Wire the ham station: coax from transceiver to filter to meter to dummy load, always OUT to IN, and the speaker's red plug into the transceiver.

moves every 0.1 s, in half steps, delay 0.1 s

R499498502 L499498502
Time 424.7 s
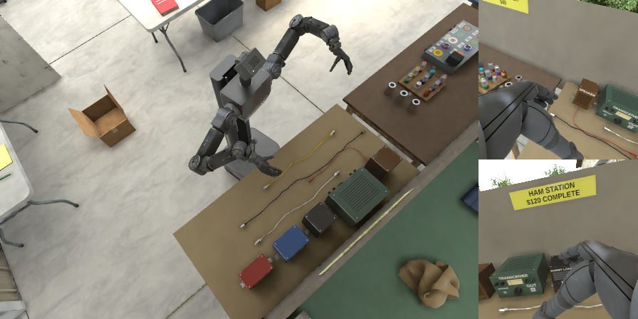C565 R511835398579558519534483407080t513490603i518589604m503590605r489590602l476588586e406858410 L602812519480566428402485514081t513510603i518411604m503411605r489410602l476412586e555815613

L498502499
L502512494500506500500
R497500501 L507534483499512497500e527530492
L515558471498520496500e545558487
L521584466496524495500e552580484
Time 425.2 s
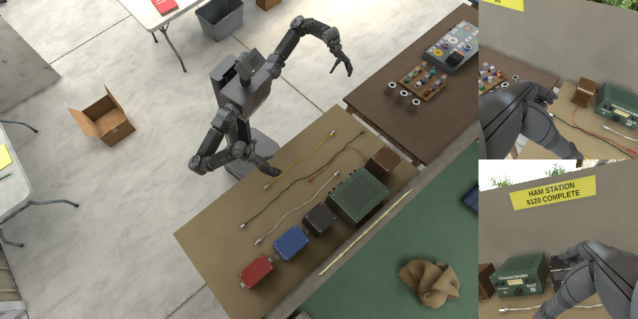C565 R511835398579558519534483407080t513490603i518589604m503590605r489590602l476588586e406857410 L602815517477566429403486518081t513510603i518411604m503411605r489410602l476412586e556816613

L527606470493526496500e548604486
L530622484489524495500
Re500502500 L533634505487516494500e513644502
L533640527488508492500e486644510
L533642551491496492500e455634523
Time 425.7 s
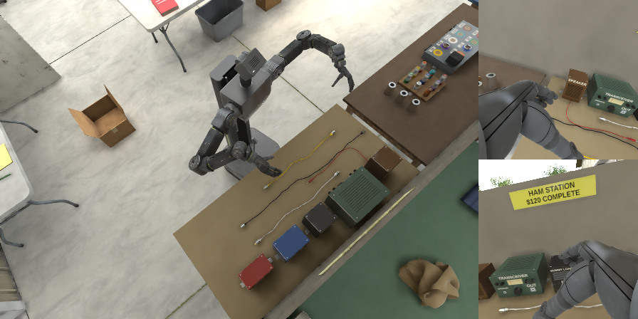C565 R511835398579558519534483407080t513490603i518589604m503590605r489590602l476588586e406858410 L609841512467563429407492536081t513510603i518411604m503411605r489410602l476412586e566841610

L528634570495490489500e438614528
L521620579500486490500e425592532
L512600578506484492500e430564528
L507574565506486494500e444540522
L502544540e467518514
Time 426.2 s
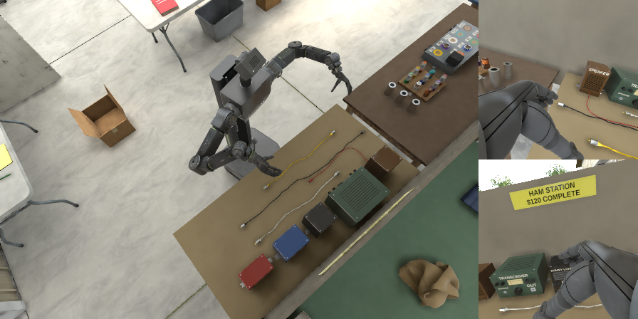C565 R511835398579558519534483408080t513490603i518589604m503590605r489590602l476588586e406858410 L615870529479563426404500527081t513510603i518411604m503411605r489410602l476412586e550868617

L499518519
hold
hold
hold
hold
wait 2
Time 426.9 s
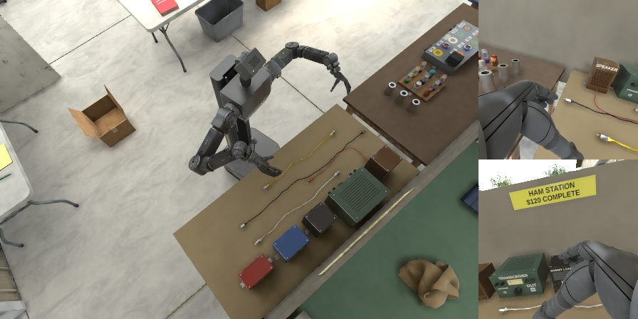C565 R511835398579558519534483407080t513490603i518589604m503590605r489590602l476588586e406858410 L615872532480564426403500526081t513510603i518411604m503411605r489410602l476412586e548868618

L497496501
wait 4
Rm500498500
Ri498500500m500483498r500489501l500497502
Ri496500500m500460486r500467495l501480506
Ri496500500m501452466r501448473l505453495
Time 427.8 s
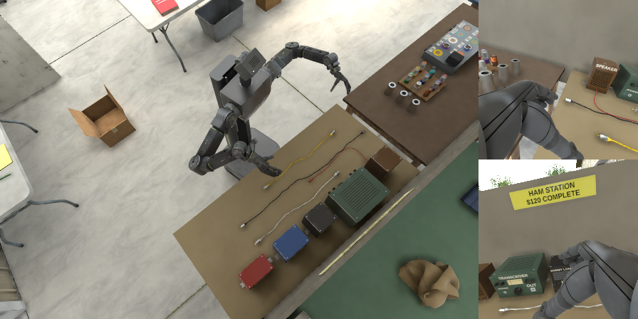C565 R511835398579558519534483407080t513490603i517589604m503585605r489588603l476587586e406858410 L615872531480564426403500526081t513510603i518411604m503411605r489410602l476412586e548868618

Ri497500500m502466461r502456458l506449471
Rm502486472r502478460l504467461
Rr501496478l501491470
Rm500500496l500500489
Rr500500497
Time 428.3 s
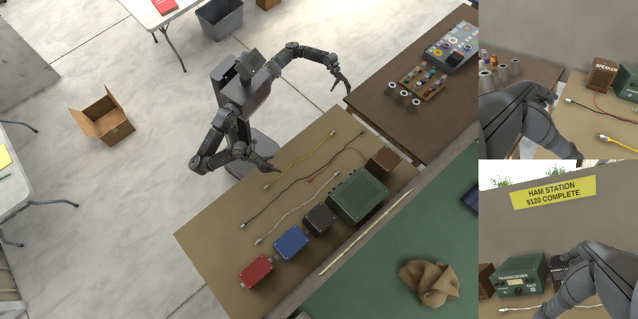C565 R511835398579558519534483407060t513489603i513589604m505537564r492533558l482532555e406858410 L615872531480564426403500526081t513510603i518411604m503411605r489410602l476412586e548868618

Rl501500498 L503494507501494498500
Rr500500499 L507486514504486498500
L515476525506476499500
L519468532508468498500
L521464533510464500500
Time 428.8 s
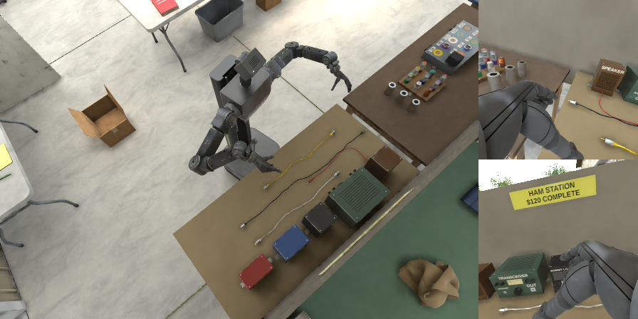C565 R511835398579558519534483407061t513489603i513589604m505537562r492534555l483532551e406858410 L617869534488566426401500516081t513510603i518411604m503411605r489410602l476412586e548868619

L521462533508466498500
L520468528508470498500
L516474523506476499500
L509484516503484499500
hold
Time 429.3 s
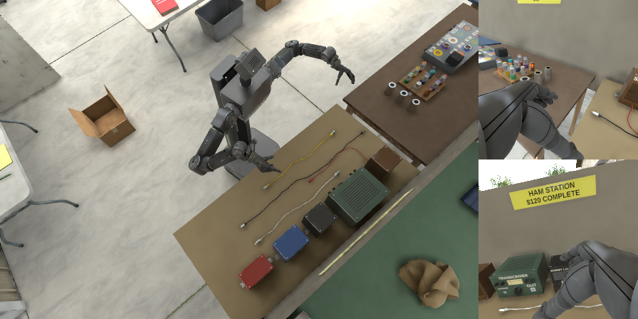C565 R511835398579558519534483407061t513489603i513589604m505537562r492534555l483532551e406858410 L622863540504570429400500494081t513510603i518411604m503410605r489410602l476412586e549866619

hold
L497498501
hold
hold
B501504500
B505515499
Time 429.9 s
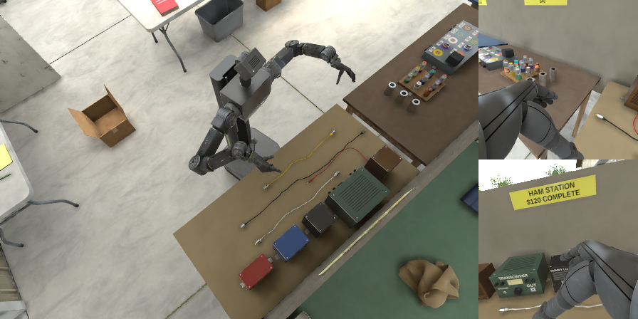C565 R511835398579558519534483407061t513489603i513589604m505537562r492534555l483532551e406858410 L623862541507570429400500491081t513510603i518411604m503411605r489410602l476412586e549865619

B509528498
B513540498
B516549498
B518555497
B518557496
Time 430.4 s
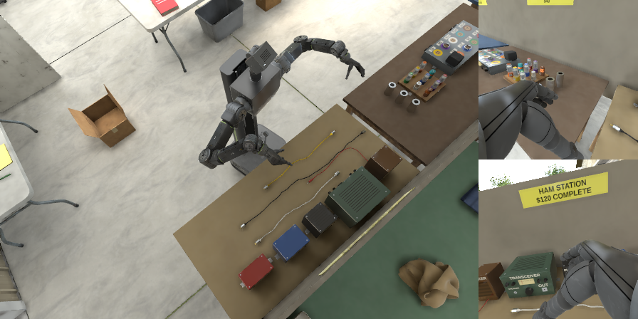C565 R531835410579558518533483407061t513489603i513589604m505537562r492534555l483532551e425857423 L644862553506570429400500491081t513510603i518411604m503411605r489410602l476412586e570865631

B518556497
B517552497
B515545498
B511536498
B507524499
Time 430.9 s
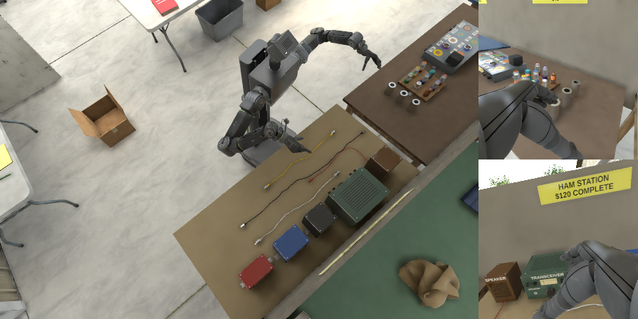C565 R552835424579558517532483407061t513489603i513589604m505537562r492534555l483532551e445858437 L667863566505570429400500493081t513510603i518411604m503410605r489410602l476412586e591865643

B503511499
hold
hold
hold
hold
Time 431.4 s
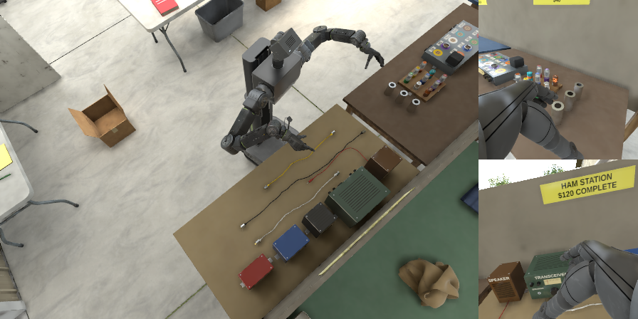C565 R554835425580558517532483407061t513489603i513589604m505537562r492534555l483532551e450858441 L669862567505571429400501493081t513510603i518411604m503411605r489410602l476412586e597865646

hold
L501500503
hold
hold
R517512511501496503500t500504501i500496501
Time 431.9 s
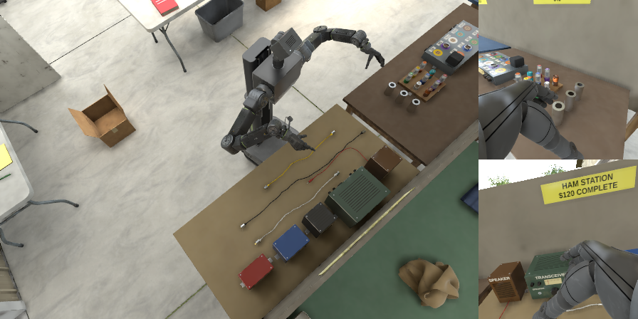C565 R555835426580558517532483407061t513489603i513589604m505537562r492534555l483532551e450858440 L670862567505570429400500493081t513510603i518411604m503411605r489410602l476412586e597865646

R539526524501494506500t500508501i500491500e506462487
R561542534500492510500t500511496i500488494e542490473
R576552542499490512500t500513490i500486487
R589558550500488514500t500512487i500489488
R597560556500486514500t500510490i500490493e618548469
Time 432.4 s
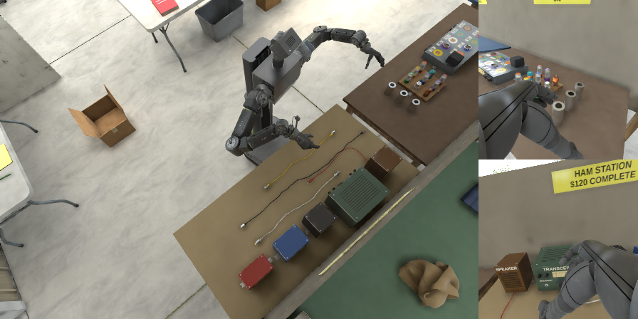C565 R566843432575563521538486409037t513504598i513571596m505537562r492534555l483532551e457857436 L670862567505570429400500493081t513510603i518411604m503411605r489410602l476412586e597865646

R598560559500486514500t501511495i501492498e611520476
R596562558500486514500t500507499i501493497m500500499r500500499l500501499e597508481
R594562557501488513500t500501499i500498499m500499500r500500501e600508488
R594564557502490511500t500504498i501495498r500501500e598506494
R596564555500492510500t501515495i502486495m500500498r500500498l500500498e598514501
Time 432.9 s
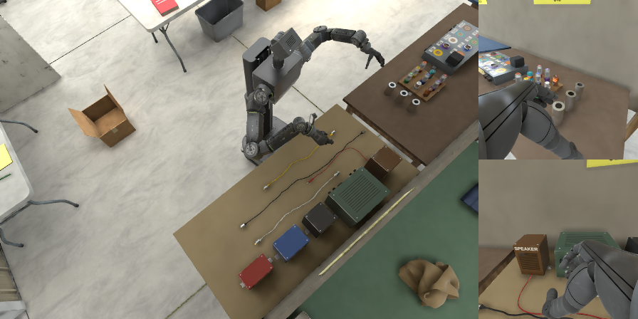C565 R591859446564571530549492413021t513515591i514561590m505536562r492534556l482533550e486864431 L670862567505571429400500493081t513510603i518411604m503411605r489410602l476412586e597866646

R596564555499492509500t500502500i500501501m500501500r499500500l500499500e603522512
R596564555500492507500m500500501r500500501
R596566555500494507500l500500501
R594566554501494506500
R594566554501494506500
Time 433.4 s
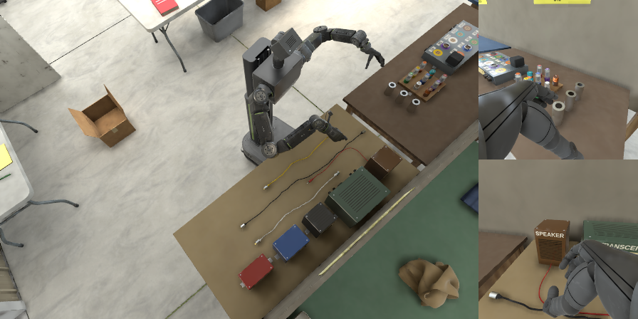C565 R611873457558575533555495416018t513518591i514562591m505536563r492534556l482533550e505868434 L670862567505571429400500493081t513510603i518411604m503411605r489410602l476412586e597866646

R594566554501494506500e590524546
R594566554501496506500e589520550
R592566553501496506500e586518555
R591568552502496504500e579518561
R580568547502496504500e570518561
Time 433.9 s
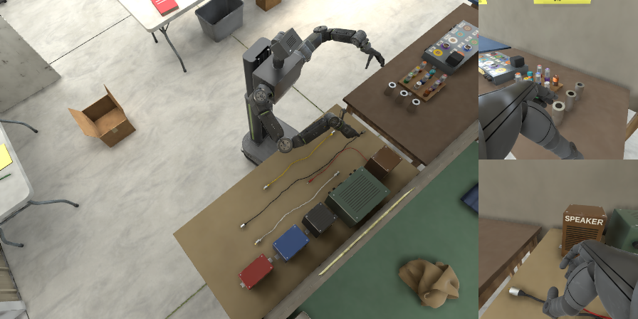C565 R633888470552578536559498419019t513517591i514562591m505536563r492534556l482533550e526874444 L670862567505571429400500493081t513510603i518411604m503411605r489410602l476412586e597866646

R570570540e557516558
R552566530501498503500
R539562521
R523552513
R512542508
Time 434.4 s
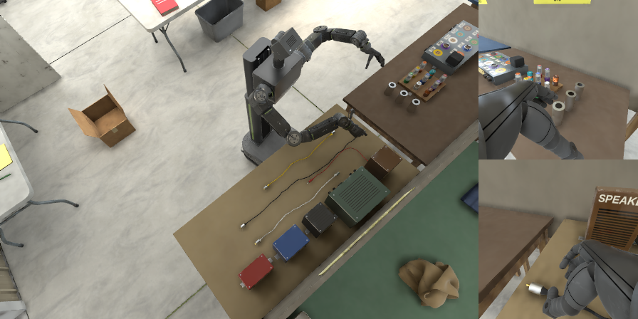C565 R647903478549579537561500421019t513517591i514562591m505536563r492534556l482533550e538877456 L670862567505570429400500493081t513510603i518411604m503411605r489410602l476412586e597865646

R503524502
hold
hold
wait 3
R496498499
R494498498
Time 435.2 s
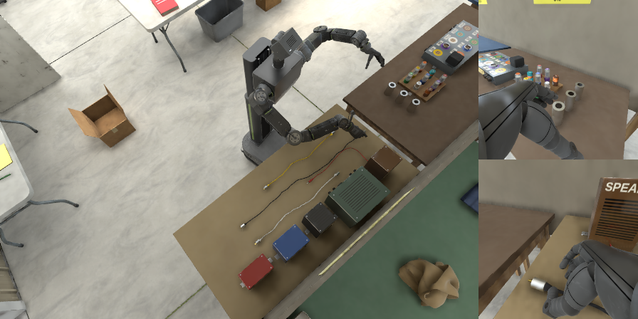C565 R648907478549579537561500420019t513517591i514562591m505536563r492534556l482533550e539879459 L670862567505570429400500493081t513510603i518411604m503411605r489410602l476412586e597865646

hold
hold
hold
R509508508t501503500i500497500
R519518515t500504499i500497499m500500499r500500499
R524528518t501514496i502487495m500500498r500500498l500500498
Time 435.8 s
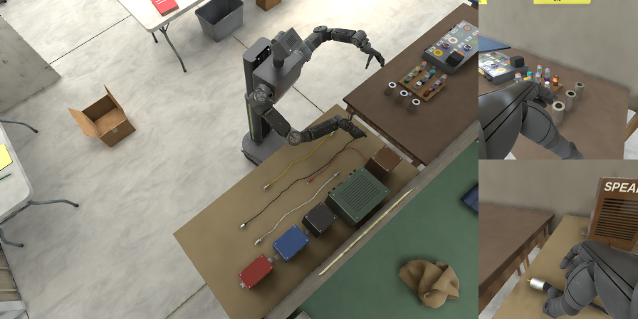C565 R649908479549579537561500420017t514518591i514561591m505536563r492534556l482533550e540879460 L670862567505570429400500493081t513510603i518411604m503411605r489410602l476412586e597865646

R524530518t500501500i500498500m500501500r500499500l501500500
R517530514t501509497i501491497m500500499r500500499l500500499
R511528512t500495502i499505503m500500501r500500501l500500501
R506524509
R504518505500498500500
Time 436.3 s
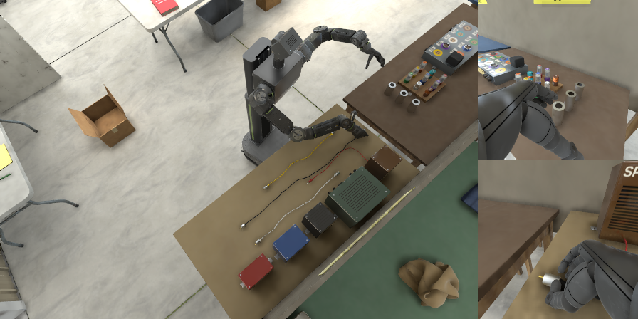C565 R653914482549579537561500421005t514527589i515553589m505536561r492534555l482533549e544880465 L670862567505570429400500493081t513510603i518411604m503411605r489410602l476412586e597865646

R501510503
hold
Rt500499500
hold
hold
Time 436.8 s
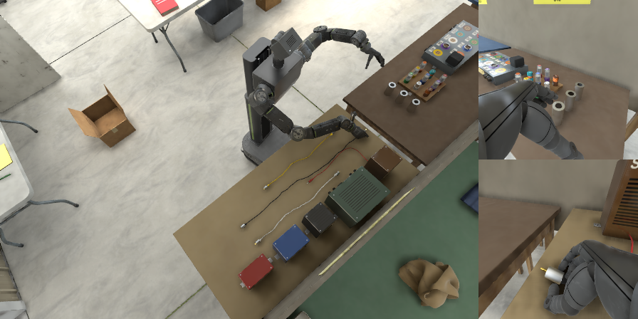C565 R654917483549579538561500421013t514521591i514558592m505536562r492534555l482533550e544881467 L670862567505570429400500493081t513510603i518411604m503411605r489410602l476412586e597865646

Rt500502500i500498500
Rt501505500i501495500
Ri501495500
Ri501495500
Ri500495500
Ri500500499
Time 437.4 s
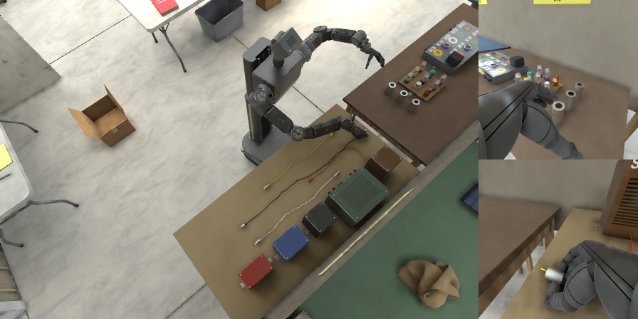C565 R654917483549579538561500421007t515525591i515554592m505536562r492534555l482533550e544881467 L670862567505570429400500493081t513510603i518411604m503410605r489410602l476412586e597865646

Rt500504497i501493496m500501500r500500499l500500499
Rt501514493i503484491m500500498r500500497l501500498
Rt502520488i504479487m500500497
Rl501500498
Rt502520489m500500497r500500498l501500498
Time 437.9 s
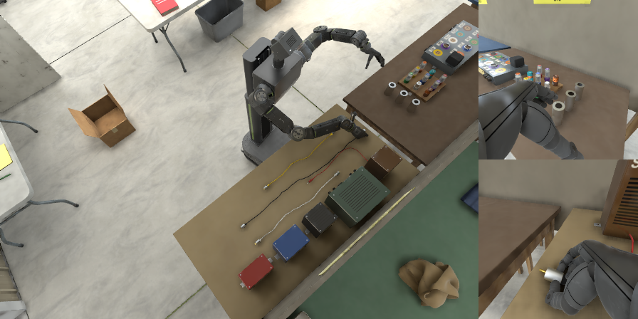C565 R654917483548579538561500421005t515526590i516551591m505536559r492534553l482533548e544881467 L670862567505570429400500493081t513510603i518411604m503411605r489410602l476412586e597865646

Rt502519490i503482488r500500498
Rt502514493i503485492m500500497r500500498l500500498
Rt501510496i502489495r500500498l500500498
Rt501509496i502489495m500500498r500500498
R497488498500502500500m500500498r500500498l500500498
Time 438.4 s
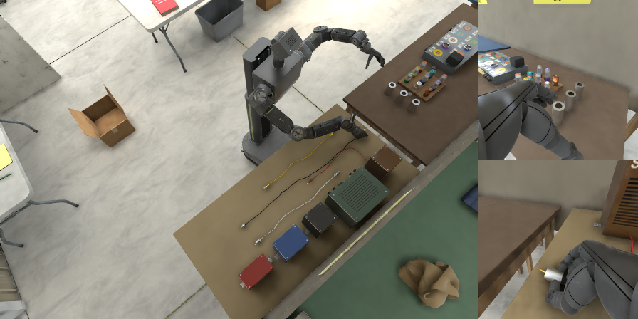C565 R654917483549579538561500421004t515526590i515551592m505536556r492534551l482533546e544881467 L670862567505570429400500493081t513510603i518411604m503411605r489410602l476412586e597865646

R493474496r500501498
R486460488504506501500e497486479
R477452477506512502500t501511495i502488494m500501499l500501499
R463452463508518506500r499501499
R453454451510524507500t501513494i503487493
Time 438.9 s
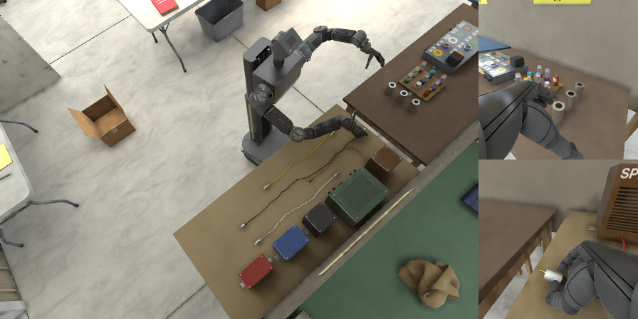C565 R652911481550578537558502419005t515526590i515551592m505537554r492534548l482533543e543879464 L670862567505570429400500493081t513510603i518411604m503411605r489410602l476412586e597866646

R442458439512530508500t501515492i503485491l500501500
R433464431513534509500t502517491i504483490r500501499e463494455
R426470424515536510500t502519489i504482488e456480444
R421472417518540510500t503521488i505480486e453466437
R417476415518542510500i505480486e451452433
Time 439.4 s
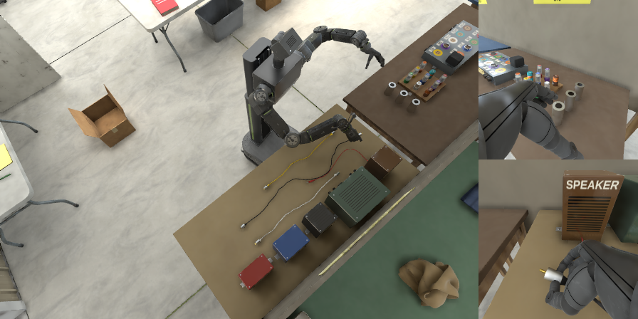C565 R638902466553578532535514407005t515526590i515550592m505537553r491536547l482535543e533876451 L670862567505570429400500493081t513510603i518411604m503410605r489410602l476412586e597866646

R417480412519542511500e449440432
R417484412519542511500t503521487e445432434
R415486411519542511500e444428440
R415488408519542508500e438426446
R413492407520542506500e436424452
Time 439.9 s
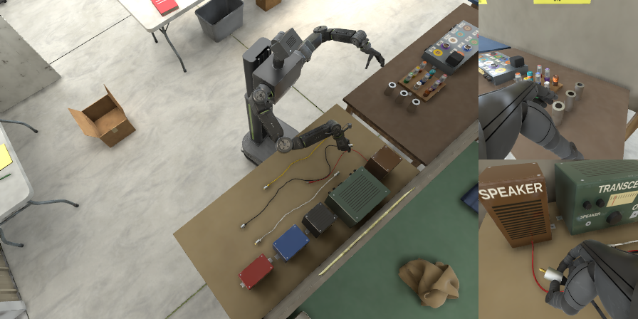C565 R620898446557578525502529404005t515526590i515550592m505537553r492536547l482535543e520862436 L670862567505570429400500493081t513510603i518411604m503411605r489410602l476412586e597866646

R411494406521542505500e431428459
R410496405521542505500e431430466
R410498405521542502500e429448473
R410502405522542500500e429470481
R411506406520542499500e430486486
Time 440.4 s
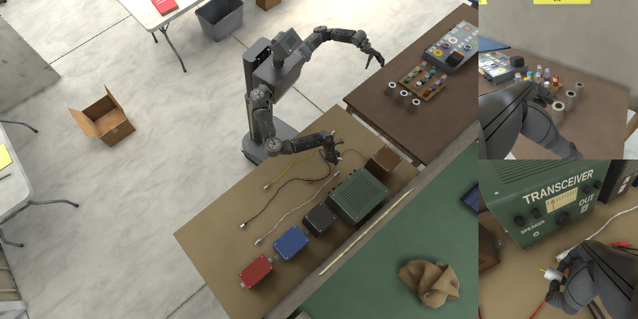C565 R601897425563576518472544415005t515526590i515550592m505537553r492536547l482535543e503849429 L670862567505570429400500493081t513510603i518411604m503411605r489410602l476412586e597866646

R414510406521542497500
R422516404519542496500
R432520404519540496500
R450526406517536497500
R467530413514532497500
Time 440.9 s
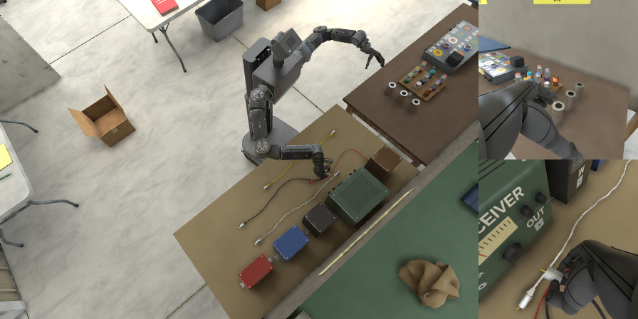C565 R585900405569572509450556434005t515526590i515550592m505537553r492536547l482535543e492849428 L670862567505570429400500493081t513510603i518411604m503410605r489410602l476412586e597866646

R485534425511526498500
R500532440508520498500
R509528455506514499500
R512522467
R510514482501504498500
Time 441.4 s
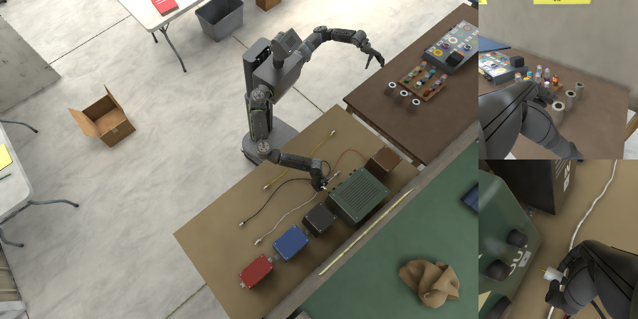C565 R582907389571570503440562450005t515527590i515550592m505537553r492536547l482535543e496853428 L670862567505570429400500493081t513510603i518411604m503411605r489410602l476412586e597866646

hold
hold
hold
hold
hold
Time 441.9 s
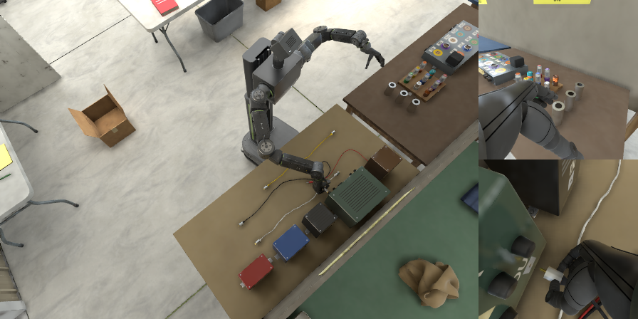C565 R583909386572570502440563451005t515527590i515550592m505537553r492536547l482535543e498854429 L670862567505570429400500493081t513510603i518411604m503411605r489410602l476412586e597866646

hold
R499498502
hold
hold
hold
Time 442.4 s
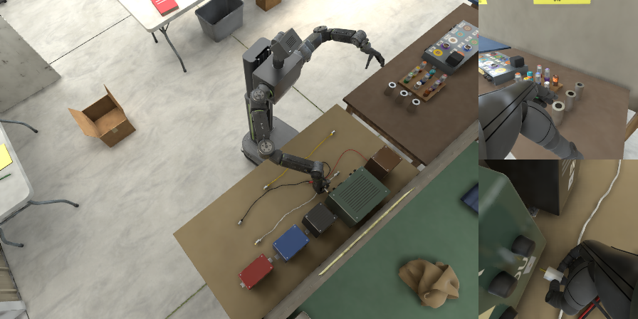C565 R584909387572570502440563451005t515527590i515550592m505537553r492536547l482535543e498854429 L670862567505570429400500493081t513510603i518411604m503410605r489410602l476412586e597866646

R503500495502496501500e513494502
R508502488503490502500
R510500485
R508500488
R507498490
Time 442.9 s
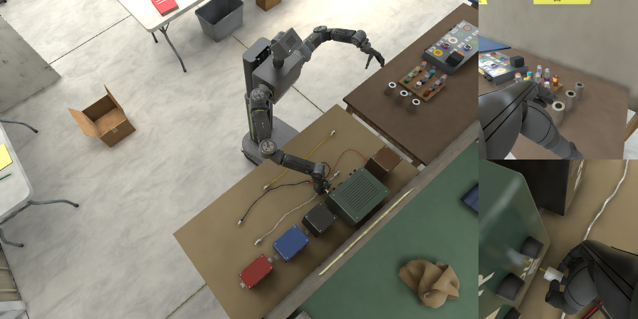C565 R585909385571571506441563450005t515527590i515550592m505537553r492536547l482535543e502853429 L670862567505570429400500493081t513510603i518411604m503411605r489410602l476412586e597865646

R506498492
R506498492
R504498493t502520488i505479485
hold
hold
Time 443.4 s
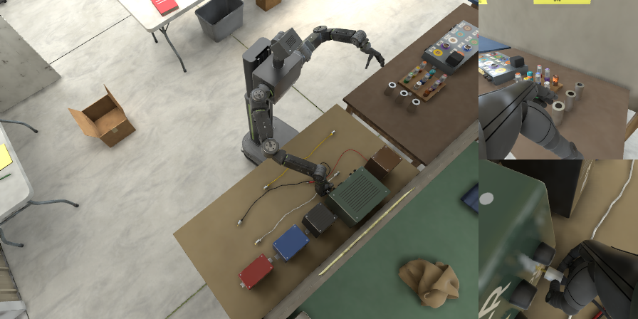C565 R587909383571571506441563450005t515527590i515550592m505537553r492536547l482535543e504854430 L670862567505570429400500493081t513510603i518411604m503411605r489410602l476412586e597865646

hold
R504498493504508505500t503524484i506476480
R509498490509514508500t503525483i506475479
R512496486509516508500
R513496487508514506500t505525483
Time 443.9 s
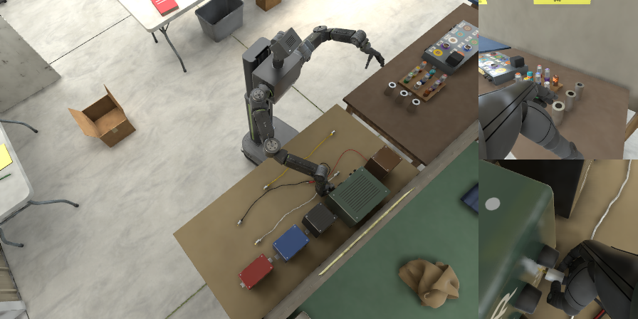C565 R587909382569572505438563453004t513527590i515551592m505537553r492536547l482535543e508853431 L670862567505570429400500493081t513510603i518411604m503411605r489410602l476412586e597865646

R512498486505510503500
R512498486503506502500
R512498486
R511498488502502501500
hold
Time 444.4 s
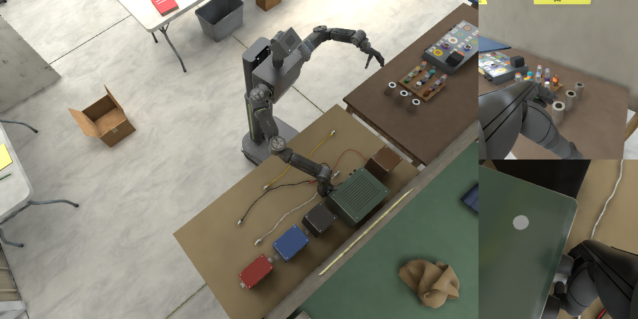C565 R589909380567574503433563461003t509528589i515551592m505537553r492536547l482535543e515853433 L670862568505570429400500493081t513510603i518411604m503411605r489410602l476412586e597865646

hold
R501500496497494498500
R498500499493490496500
R496500502492488494500
R492500504493488493500
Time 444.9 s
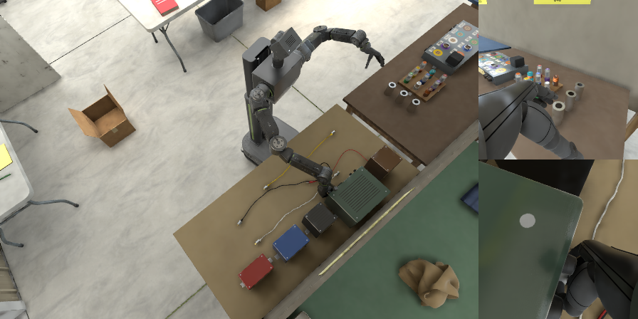C565 R589909380567574503434562459003t509528589i515551592m505537553r492536547l482535543e514853432 L670862568505570429400500493081t513510603i518411604m503411605r489410602l476412586e597865646

hold
hold
R497498501498498499500i506475480
Rt505521487i505478484m500501499l500501499
Rt504517490i504481488m500501498r500501499
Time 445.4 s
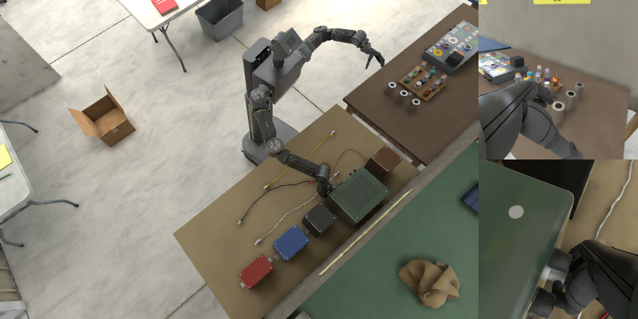C565 R589909381569572504438563453004t512528589i515551592m505537553r492536547l482535543e510854431 L670862567505570429400500493081t513510603i518411604m503411605r489410602l476412586e597865646

R497500501500498500500t503512494i503485492
Ri503486493
Rt503512494m500500501 Lm500501500
Li498500500m500513500r500507501l500501501
Li497500500m500540488r500532497l501517506
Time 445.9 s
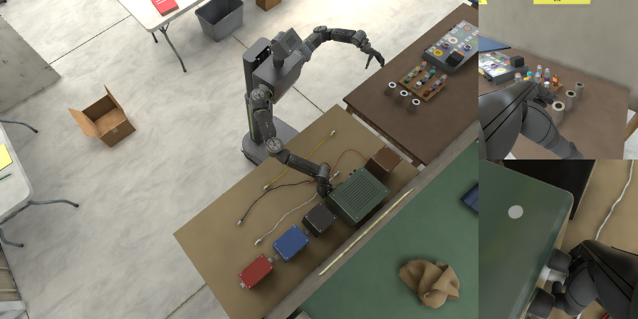C565 R589909381569572505438563453005t512527589i515551592m505538552r492537546l481536542e510854431 L670862567505570429400500493081t513510603i518411604m503411605r489410602l476412586e597866646

Li496500500m501546471r501553476l505544499
Li497500500m502536460r502547460l506553476
Lm502516469r501524458l504536460
Li499500500r501504475
Lr500500493
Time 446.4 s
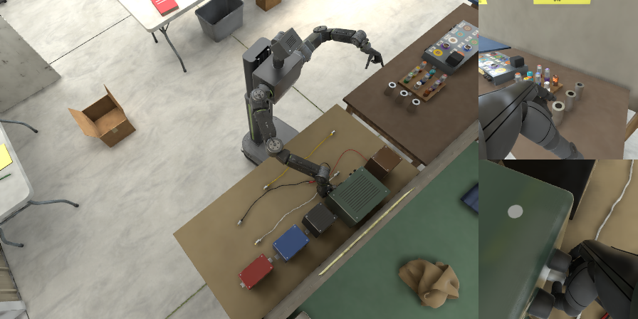C565 R588909381569572505438563453005t512527589i515551592m505538552r492537546l481536542e510854431 L670862567505570429400500493060t513511603i513411604m505463564r491467558l482468555e597866646

Lr500500498l501500497
Rt501507498i502493497 Lm500500499r500500498l501500498
Rt499500500i500499500 Lr500500498
Rt500499500i499501500
Rt500498500i499501500
Rt500498499i500502499 Ll500499499
Rt500497499i500503499
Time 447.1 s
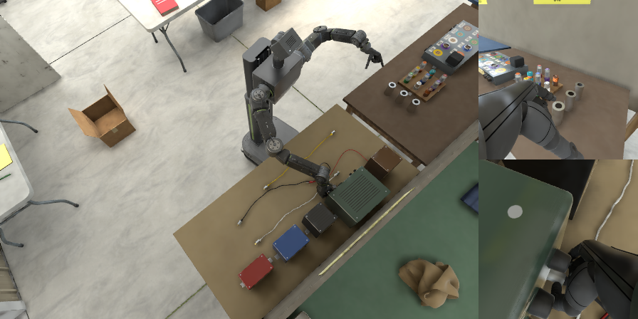C565 R588909381569572505438563453008t512524590i515553593m505538552r492537546l481536542e510854431 L670862567505570429400500493061t513511603i513411604m505464562r491467556l482468551e597865646

Rt500491501i499510499m500499504r500499501l500499503
Rt501492501m500498506r500498505l501497503
Rt502496501i499506500m500498506r500498507l500499503
Ri500501500m500499506l501499504
Rm500500504l500499504
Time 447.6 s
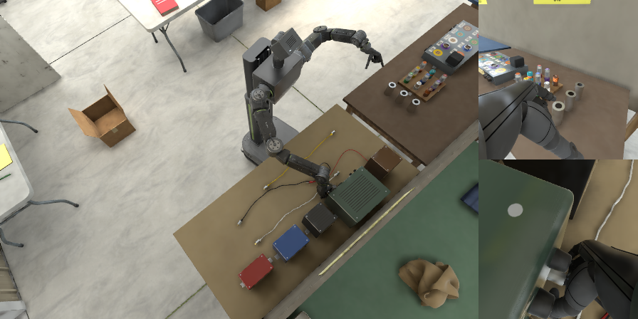C565 R589909381569572505438563453020t513516590i514562592m505536558r492534552l482534545e510854431 L670862567505570429400500493061t513511603i513411604m505464562r491467556l482467550e597866646

Rr500500502l500500503
R494494506m500501502l500500501
R488486514l501500501
R483474522r500500501
R476464532498498499500
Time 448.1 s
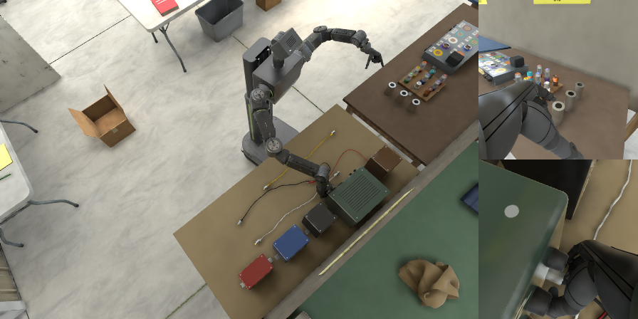C565 R588908382569572505438563453019t513517590i514562592m505537562r492534554l482533549e506853430 L670862567505570429400500493061t513511603i513411604m505464562r491467556l482467550e597866646

R469458542494494498500r500499501l500500501
R465454556491490499500e434474487
R466456564485482497500
R471464567479476498500
R478474568475472498500
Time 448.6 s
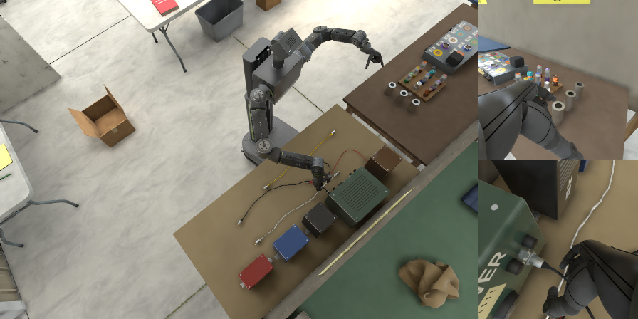C565 R582899391570572504441560446019t513517590i514562592m505537562r492534556l482533550e494849428 L670862567505570429400500493061t513511603i513411604m505464562r491467556l482467550e597866646

R483482568471470497500
R486486568469466496500
R486488568468466498500
R487488566468466498500
R487486566469466496500
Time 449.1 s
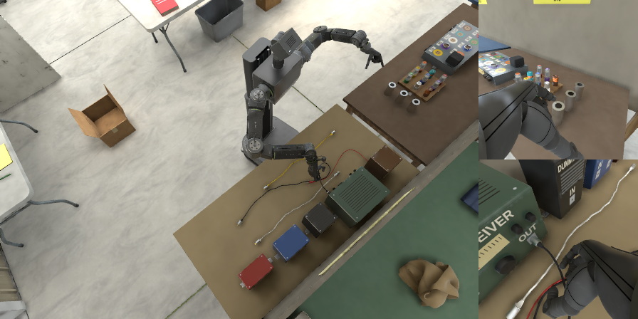C565 R578895406570571504458545421019t513517590i514562592m505537562r492533556l482533550e482848428 L670862567505570429400500493061t513511603i513411604m505464562r491467556l482467550e597866646

R487486566469466496500
R487488566469466496500
R487488566468468498500
R487488566468468498500e476500503
R488488564471468497500e479496503
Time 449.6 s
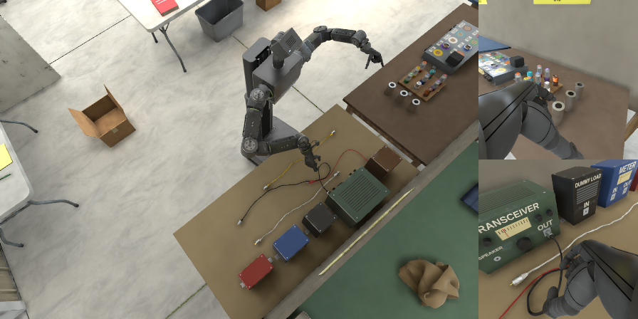C565 R576892421570571504482524405019t513517590i514562592m505537562r492533556l482533550e475848429 L670862567505570429400500493061t513511603i513411604m505464562r491467556l482467550e597866646

R487488561472468495500
R489490553475474498500
R491492542479478498500
R494494527487486498500
R495496514
